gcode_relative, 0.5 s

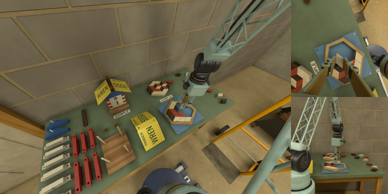R 549 226 89, 2 0 -100, -87 -50 -2, 33. Base. Camera 45 251 671, 54 34 -77, 53 -85 0

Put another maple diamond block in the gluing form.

G91 G1 X-6.1 Y1.7 Z-1.6 A-0.2 B0.0 C0.2 S25.1
